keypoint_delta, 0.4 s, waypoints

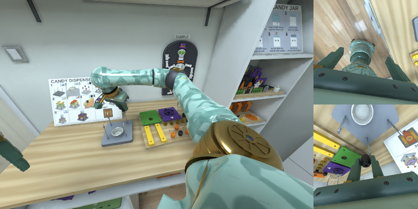R -184 318 479, 13 92 38, -95 0 31, 26. L -279 193 54, 0 100 0, 51 0 86, 110. Base. Head -60 32. Camera 478, 0 53 85, 100 0 0

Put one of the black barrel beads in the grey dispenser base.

R494514524492500504508500499 B500500500
